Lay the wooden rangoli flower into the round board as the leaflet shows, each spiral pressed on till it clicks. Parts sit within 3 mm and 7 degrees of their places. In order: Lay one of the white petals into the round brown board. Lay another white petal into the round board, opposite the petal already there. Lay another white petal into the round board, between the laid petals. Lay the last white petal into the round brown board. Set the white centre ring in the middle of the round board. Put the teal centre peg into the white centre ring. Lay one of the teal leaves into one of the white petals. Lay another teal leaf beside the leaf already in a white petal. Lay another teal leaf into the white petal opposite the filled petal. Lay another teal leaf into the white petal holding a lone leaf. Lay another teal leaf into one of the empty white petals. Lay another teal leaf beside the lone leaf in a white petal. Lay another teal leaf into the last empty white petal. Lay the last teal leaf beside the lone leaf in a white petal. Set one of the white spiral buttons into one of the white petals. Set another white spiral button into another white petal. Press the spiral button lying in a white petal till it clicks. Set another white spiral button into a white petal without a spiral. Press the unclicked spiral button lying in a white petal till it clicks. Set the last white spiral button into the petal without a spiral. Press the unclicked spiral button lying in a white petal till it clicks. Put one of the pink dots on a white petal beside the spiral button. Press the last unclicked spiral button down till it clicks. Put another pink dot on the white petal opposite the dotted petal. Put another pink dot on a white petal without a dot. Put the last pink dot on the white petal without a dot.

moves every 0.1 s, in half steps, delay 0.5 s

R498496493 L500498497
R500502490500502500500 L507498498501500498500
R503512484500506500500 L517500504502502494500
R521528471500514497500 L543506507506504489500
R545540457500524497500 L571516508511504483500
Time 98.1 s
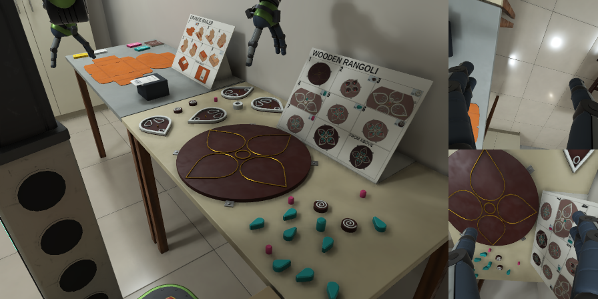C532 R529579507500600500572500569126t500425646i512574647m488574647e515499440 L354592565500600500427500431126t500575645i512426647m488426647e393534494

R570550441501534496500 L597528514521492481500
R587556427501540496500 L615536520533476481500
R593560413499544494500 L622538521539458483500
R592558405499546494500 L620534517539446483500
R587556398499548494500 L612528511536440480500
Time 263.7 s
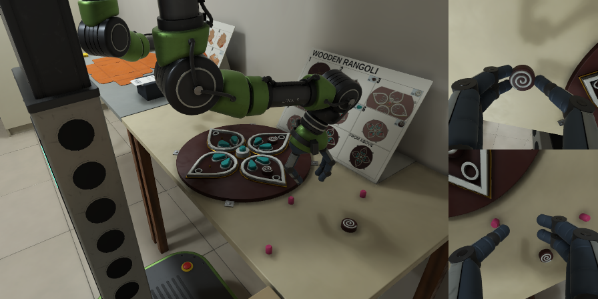C532 R550633424513599506598487516037t500472646i512527646m488527646e483553391 L464632541499600501570501429029t500523645i512478647m488478647e421553476

R516528479495492513500 L563526404496562500500
L542536434497542498500
L520530465497524498500
hold
hold
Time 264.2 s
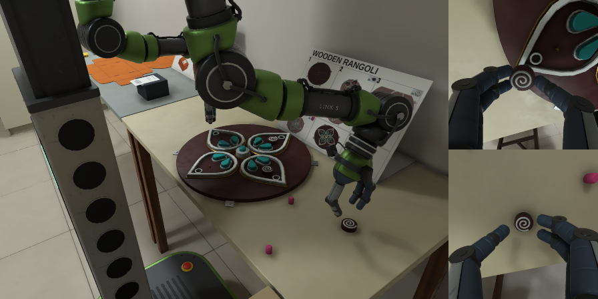C532 R567636399506600502589494546037t500472646i512527646m488527646e498552394 L483632513500600502503502400029t500523645i512478647m488478647e417553479

hold
hold
hold
hold
R497498501 L499500502
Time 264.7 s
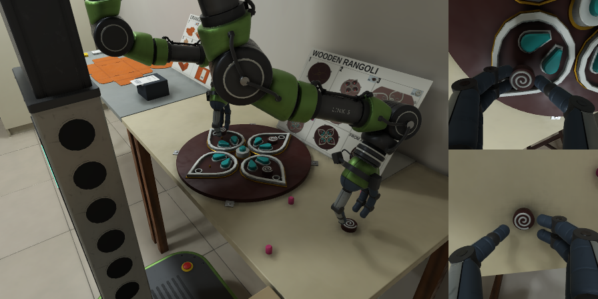C532 R569640396500600500587500549037t500472646i512527646m488527646e505551395 L492638499500600500471500404029t500523645i512478647m488478647e423553483

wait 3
R497508501500504500500t500498499i500502500m500502500 L498506499503498499500
R497516501500506500500 L498512499505496498500
R497522501500506500500t500498500m500502500 L497518498
R497524501 L497518501504498500500
R497524501 L497516501
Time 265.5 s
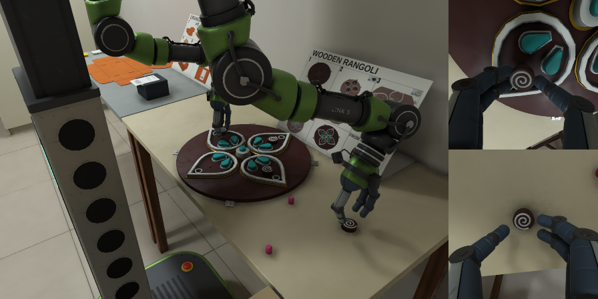C532 R569640396500600500587500549037t500472646i512527646m488527646e505551395 L493638499500600500471500404029t500523645i512478647m488478647e423553484

R497520501 L497514501
R497514501 L498512499
R498508499 L498508499
R498504499
hold
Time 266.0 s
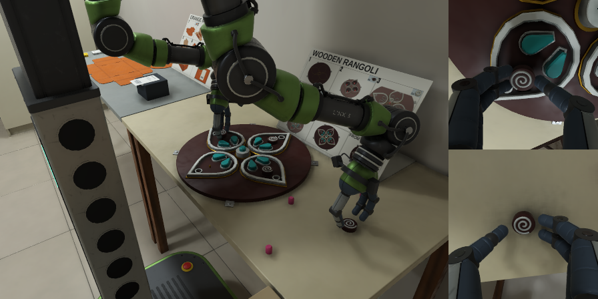C532 R569644397499600500589500547041t500470645i512528646m488528646e507550395 L492640499500600502473502404029t500523645i512478647m488478647e423553483

hold
hold
hold
Rt500505500i500496500m500496500 Lt500496499i500504499
Ri500495500m500495500 Lt500499500i500501500m500501500
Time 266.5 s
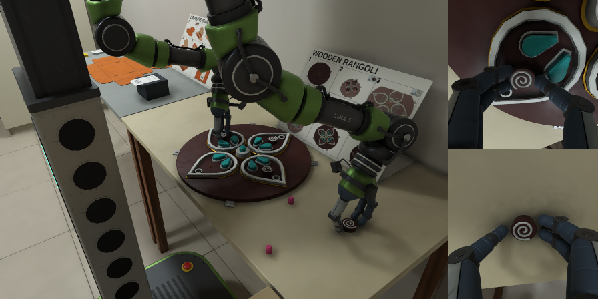C532 R569647397500600500589500546042t500470646i512529646m488529646e509550395 L493643500500600503473503404029t500523645i512478647m488478647e424553484

Rt500505500 Lt500501500i500499500m500499500
Rt500505500i500495500m500495500 Lt500502500i500498500m500498500
Rt500505500i500495500m500495500 Lt500503500i500497500m500496500
Rt500501500m500500501 Lt500503500i500497500
Rt500502499i500499500m500499500
Rt500506498i500498499m500496499 Lt500503500
Rt500507498i500497499 Lt500503500
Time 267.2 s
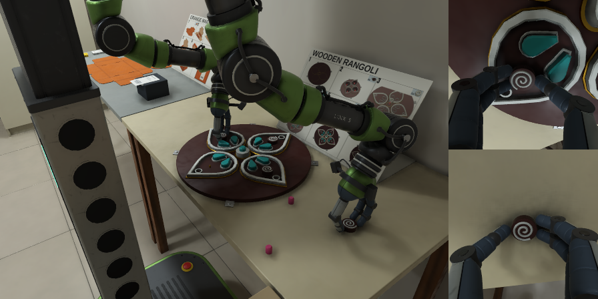C532 R569647397500600500589500546033t500474646i512525646m488525646e509550395 L493643500500600503473503404030t500524645i512477647m488477647e424553484

Rt500507498m500495498 L498494499t500503500
Ri500496499 L498488499
L498480499t500503501
Ri500495499 L499478502t500500501
L502482513497500501500t500499500
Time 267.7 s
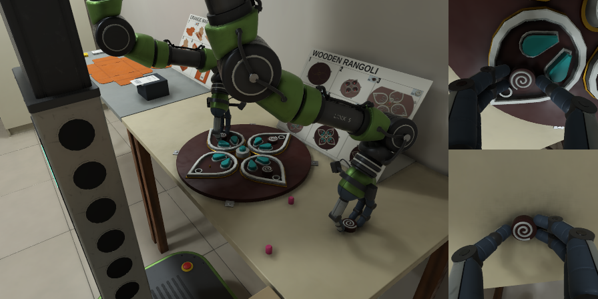C532 R569647397500600500589500546030t500476646i512523647m488523647e509550395 L493643500500600503473503404036t500526645i512473647m488473647e424553484

L506490526494500499500
L510496535
L509502537
L504506525
L500508512
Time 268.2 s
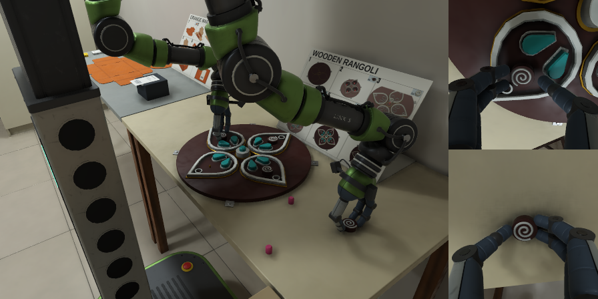C532 R569647397500600500589500546029t500477645i512523647m488523646e509550395 L493640500500600503473503404039t500529646i512473647m488473647e423553483

L499510502
L498510499
L498510499
L497510501t500501501
hold
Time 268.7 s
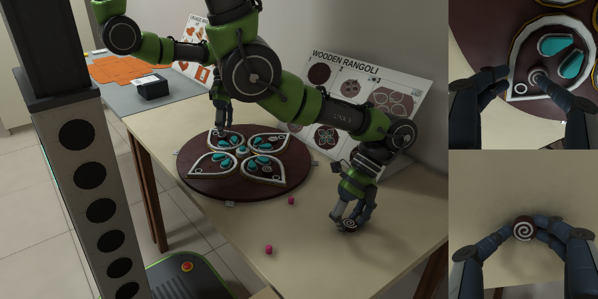C532 R569647397500600500589500546029t500477645i512522647m488523646e509550395 L494639506501600500473500404037t500528645i512473647m488473647e427553486

L499510502
Lt500502502
hold
hold
R497476501500502500500 L497490501
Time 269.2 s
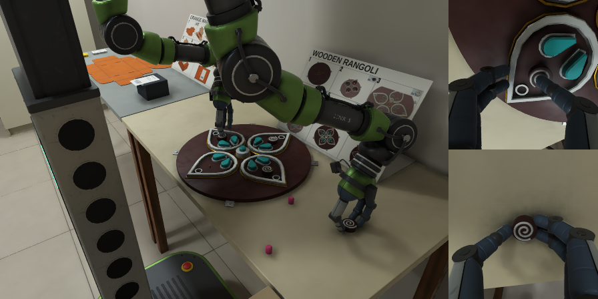C532 R569647396500600500589500546029t500477645i512522647m488523646e509550395 L495640506500600500473500404037t500527645i512473647m488473647e428553486

R495452504499504497500 L496470507503494499500
R478430515502512485500 L493456542503478499500
R451424530507524472500 L487454584503458499500t500500499
R415438553511542472500 L481470620502438501500t500499499
R390458574513556480500 L480484638500424500500
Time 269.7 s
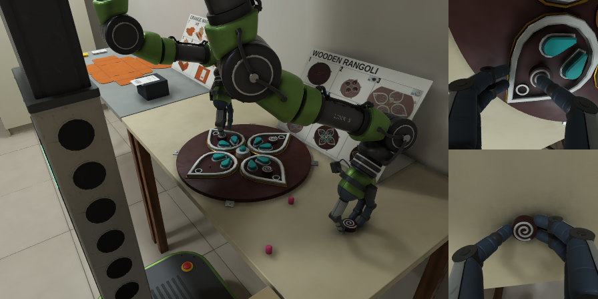C532 R569647397500600500589500546029t500477645i512522647m488523646e510550395 L495640506500600499473499404037t500527645i512473647m488473647e429553486

R375478588511568497500 L481494648500414500500
R372492593509574512500 L484498651502408501500
R372498593504576525500 L485500650502404501500
R373500592501574531500 L484500647502404501500
R371500591502574524500 L484500647502404501500
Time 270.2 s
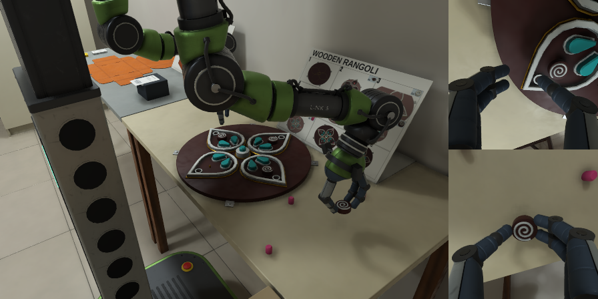C532 R564636400510599502592490537029t500477645i512522647m488523646e490553393 L494634516500600500489500401039t500529646i512473647m488473647e428553487

R369500591504576514500 L481500648502408501500
R367500590504578505500 L482504646503414499500
R367500590503578502500 L483510637504424500500
R371500586503572502500 L489524606504442500500
R380500584505566503500 L493534570502460501500
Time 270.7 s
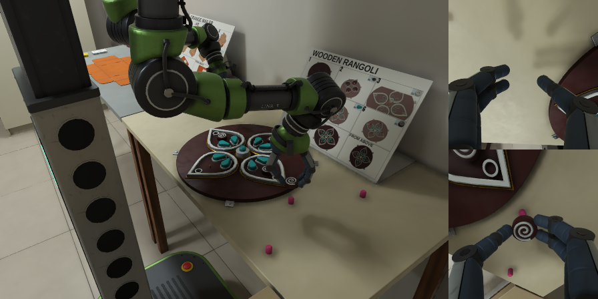C532 R537632420508600500599492485029t500477645i512522647m488523646e472552387 L490633549500600499554499416038t500528646i512473647m488473647e433551498

R387504579505556503500 L499528534502478501500
R395510572506550501500 L500514512
R413522557506538501500t500505499i500495498
R435532542506528501500
R461530524503518502500
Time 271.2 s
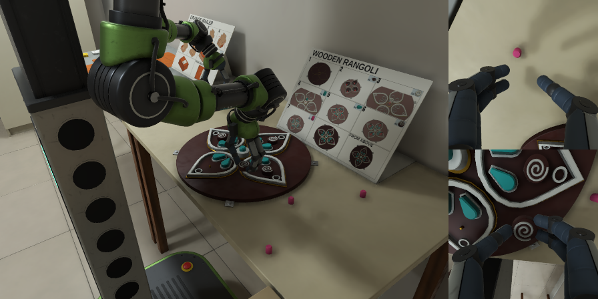C532 R506632442501600497571497430029t500477645i512522647m488523646e465548369 L486635583500600499596500471038t500528646i512473647m488473647e437547515

hold
hold
R498500499502500501500
hold
hold
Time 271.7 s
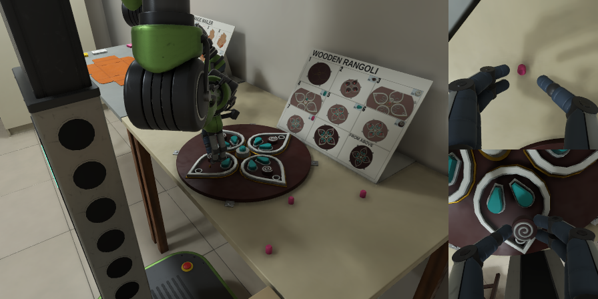C532 R486635457501600499543499410029t500477645i512522646m488523646e481548362 L486639587499600500598501480038t500528646i512473647m488473647e439545519

hold
hold
hold
L499498497
hold
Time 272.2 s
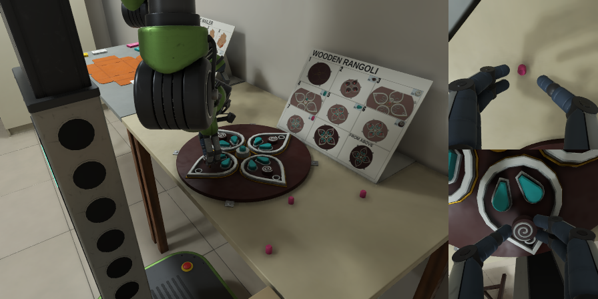C532 R484637458500600500540500408029t500477645i512522646m488523646e482548363 L486639587499600500598501480038t500528646i512473647m488473647e439545519

hold
R499506497501498498500 L499506497t500495500i500506500m500506500
R501514498501496498500 L497514496501500498500
R500518500 L497522496t500495500i500506500m500506500
R500518500 L499522497t500495500i500506500m500506500
R499518497500498500500 L501522498t500495500
R499516497 L501520498t500497499i500503499m500503499
R499512497 L499514497t500494498i500505498m500505498
R498506499 L499508497t500499500i500501500m500501500
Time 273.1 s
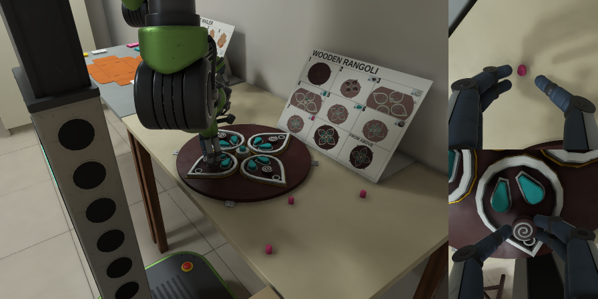C532 R484639458500600500541500409029t500477645i512522646m488523646e483548363 L485641587500600500598500480030t500524646i512478647m488478647e439545520

hold
Lt500501501
hold
hold
R501500498t500503500i500498500m500498500 Lt500495500i500506500m500506500
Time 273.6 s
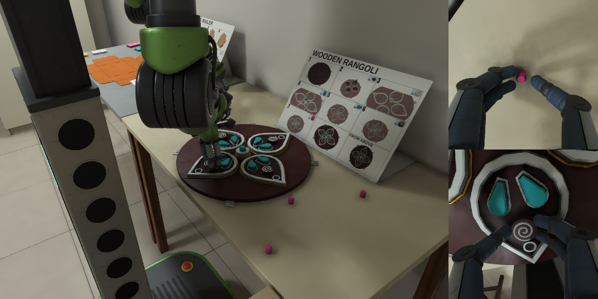C532 R484642458500600500542500409029t500477645i512522646m488523646e483549365 L485645587500600500598500480019t500519645i512483646m488483646e440543523

Rt500499500i500499500m500499500
Rt500499500i500502500m500502500 Lm500506500
Rt500497500i500503500m500503500 Lt500495500i500506499m500506499
R498500499i500503500m500503500 Lt500495500i500506499m500506499
Lt500501500i500506500m500501500
Rt500498500 Lt500498499i500502499m500502499
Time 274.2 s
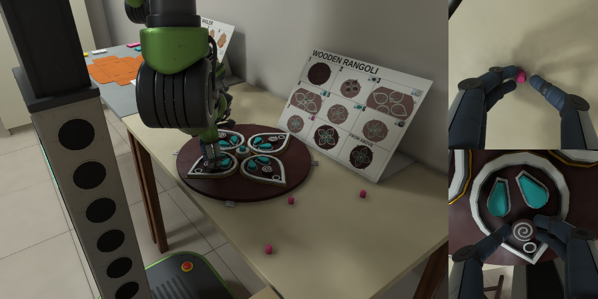C532 R484643458500600500542500409029t500476646i512522646m488523646e483549365 L486646587500600500598500480015t500516645i512485647m488485647e440543523

Ri500501500 Lt500496497i500502498m500503498
R499496497i500501500 Lt500495498i500500499m500502499
R499490497
R499484497i500501500 Lt500497499i500502499
R499478497
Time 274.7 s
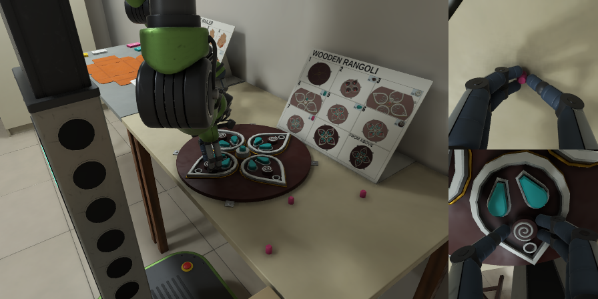C532 R484643458500600500542500409035t500473646i512525646m488526647e483549365 L486646587500600500598500480006t500514646i512491647m488490647e440543523

R502480492
R507486479
R513494468
R514498462
R513502468
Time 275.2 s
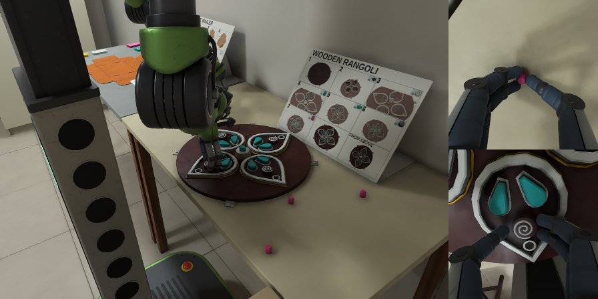C532 R484641458500600500542500409037t500472646i512526646m488527647e483549365 L486646587500600500598500480006t500512645i512490647m488490647e440543523

R506508481 Lm500503499
R502510492
R499510497
R499512497
R499512497
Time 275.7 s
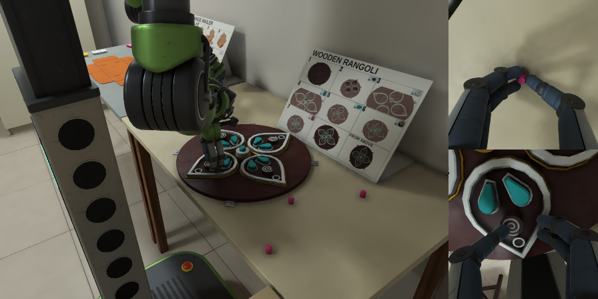C532 R486639453500600500542500409037t500472646i512527646m488527647e480547360 L486646587500600500598500480006t500512645i512490646m488490647e440543523

R500512496t500499500
Lm500504499
Rt500498501 Lt500497499i500503499
hold
Rt500497501
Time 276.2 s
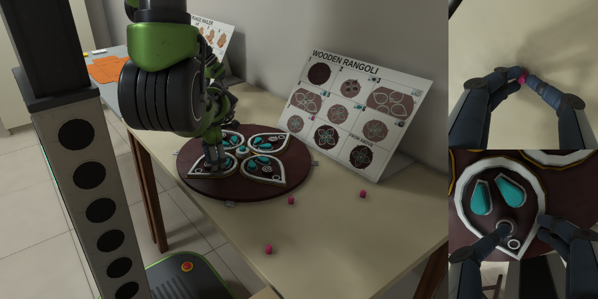C532 R487640452500600501542501409036t500473645i512527646m488527647e479547359 L485646587500600500598500480006t500512645i512490646m488490647e440543523

R500510496t500497502
R500502496 L498488499
R500490496t500496502 L498472499
R514474503498502499500 L500448484
R539456517498504499500 L500424459
R572454522500508500500t500501499 L501422420
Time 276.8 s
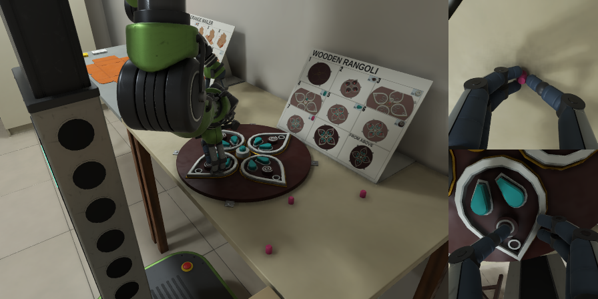C532 R487640452500600501542501409036t500473644i512527646m488527647e479547359 L485646587500600500598500480005t500513645i512490646m488490647e440542524

R607468518500512500500t500502499 L501442384
R629484499500514500500 L502470357
R638494474498514499500 L503488343
R635498447498512499500 L504496342
R624500423499510497500 L504500342
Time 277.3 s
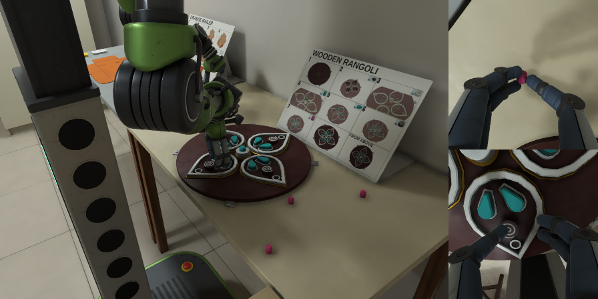C532 R491635454500600500541500409040t500470646i512527646m488527647e477547359 L486636583500600501598500480005t500513645i512490646m488490647e437547515

R608500405499510497500 L503500343
R594500390499510497500 L501500342
R578500377498510499500 L500502344
R563500368498508499500 L502508350
R549502363497508498500 L501518372
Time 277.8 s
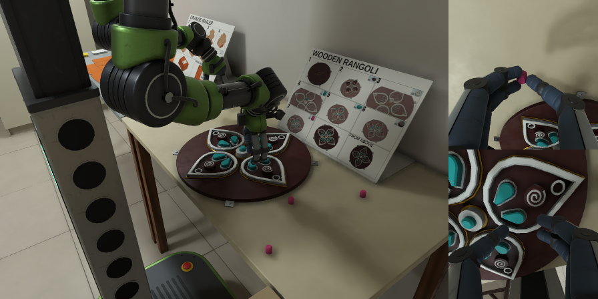C532 R519632450499600501531501405038t500472645i512527646m488527647e469549373 L487630552500600501598500480005t500513645i512490646m488490647e426553487

R538502359497510498500 L501532404
R524502355496510500500 L500534443
R506500354497510501500 L500524472
R483500358497512501500
R454500364497514501500
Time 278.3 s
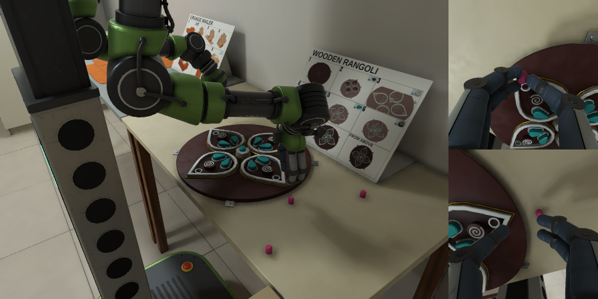C532 R538632424500600502524502403038t500472645i512527646m488527647e463550386 L488631518499600501598501480005t500513645i512490646m488490647e408551470

R423504388496514500500
R394510422496514500500
R393522461496512503500
R415534489496510503500
R448534503
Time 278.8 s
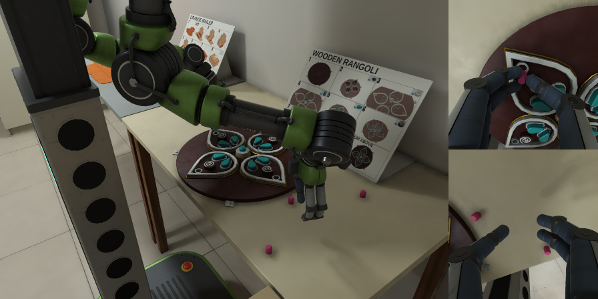C532 R541632393500600502516502401038t500472645i512527646m488527647e465551397 L488636508500600500598500480005t500513645i512490646m488490647e401549471

R475522504
hold
hold
hold
hold
